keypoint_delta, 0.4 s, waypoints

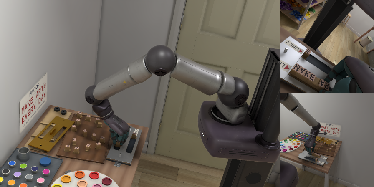R 48 975 1244, 2 100 0, 97 -2 -23, 5, tips 15 33 125, 15 60 126, 7 44 65, -10 42 58, -22 41 52. Base. Camera 1005, 7 51 86, 99 -14 0

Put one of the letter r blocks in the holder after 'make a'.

R500500500504500498495500500t500501500i500501500m500500500r500499501l500500500 B499500500
